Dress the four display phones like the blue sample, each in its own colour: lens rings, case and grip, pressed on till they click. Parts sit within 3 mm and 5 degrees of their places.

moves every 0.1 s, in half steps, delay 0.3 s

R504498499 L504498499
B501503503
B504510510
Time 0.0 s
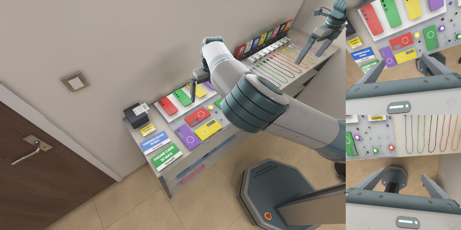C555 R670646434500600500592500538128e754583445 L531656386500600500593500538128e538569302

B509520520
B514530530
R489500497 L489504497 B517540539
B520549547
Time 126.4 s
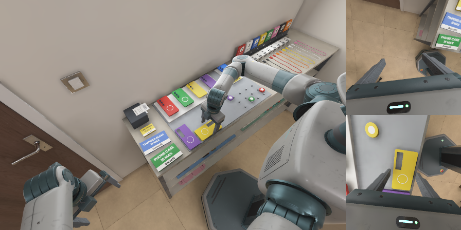C555 R539709370500600500557500418087e588654439 L429656267500600500558500581128e479569201

hold
hold
R503498500500500500480
R503498500
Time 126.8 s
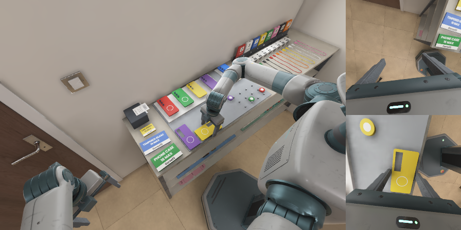C555 R539714370500600500557500418087e589657438 L429656267500600500558500581128e479569201

hold
hold
hold
hold
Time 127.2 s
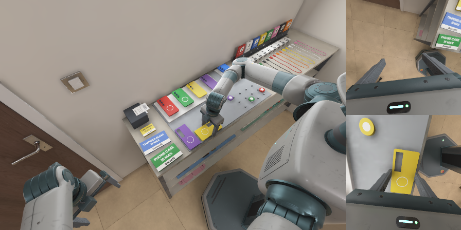C555 R539714370500600500557500418077e589657438 L429656267500600500558500581128e479569201

R502480507500496500500
R498460520500488500500
R491450558500466500500
R488452596500444500500
R484462629500426500500
R481468643500418500500
R482476649501414501500
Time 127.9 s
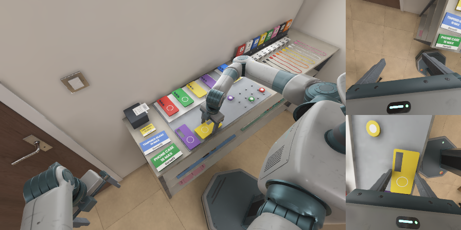C555 R538709374500600500565500424077e592651441 L429656267500600500558500581128e479569201

R480480647501412501500
R480482647501412501500
R479484649501412501500
R480488650501412501500
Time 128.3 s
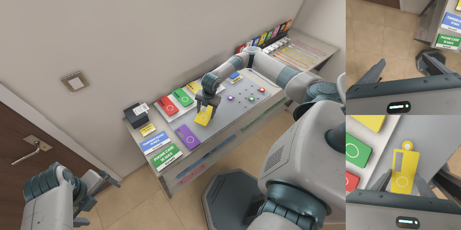C555 R535704397501600500591499459077e605643447 L429656268500600500558500581128e479569201

R480490650501412501500
R482494649501412501500
R481496643501414501500
R484502618501428501500
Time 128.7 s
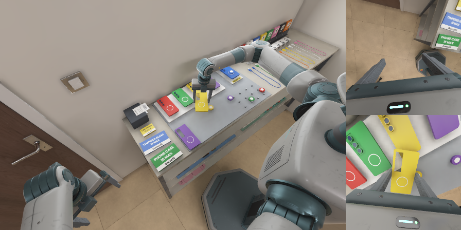C555 R531702420500600499600500506077e612639449 L429656267500600500558500581128e479569201

R489506586501446501500
R494508550503468500500
hold
hold
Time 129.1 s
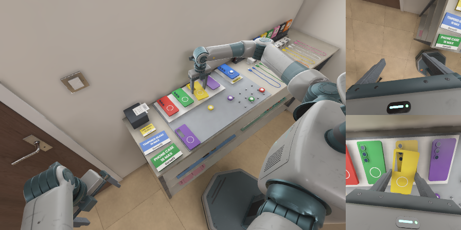C555 R528702442500600499588500548077e613637450 L429656268500600500558500581128e479569201

hold
hold
R501508499
R501518499
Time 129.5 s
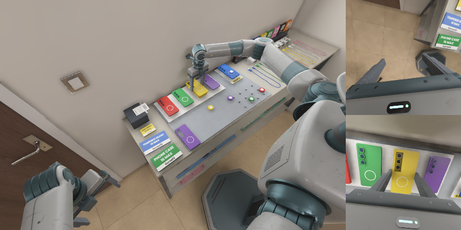C555 R527703447500600500582500557077e613637450 L429656267500600500558500581128e479569201

R501526499
R503528500
R503528500
R503528500
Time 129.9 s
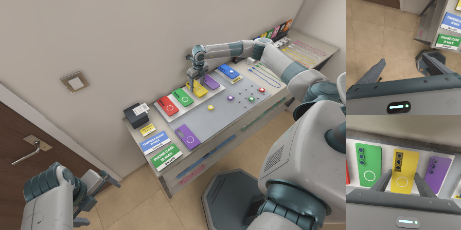C555 R527705447500600500582500557077e613637450 L429656267500600500558500581128e479569201

R503534500
R503542500500500500500
R503546500
R503544500
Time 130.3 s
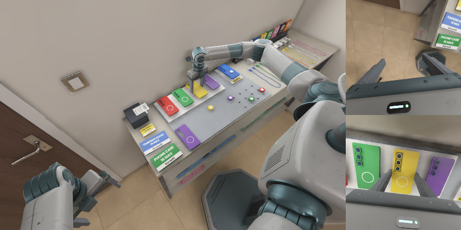C555 R527707447500600500582500557077e612639450 L429656267500600500558500581128e479569201

R503520500
R503498500
R503492500
hold
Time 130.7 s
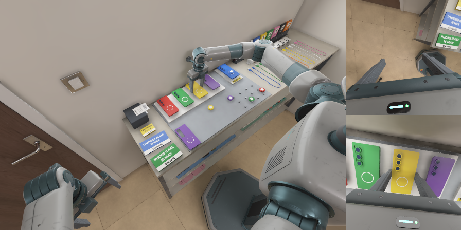C555 R527707446500600501582500557077e612639449 L430656267500600500558500581128e479569202

hold
hold
hold
hold
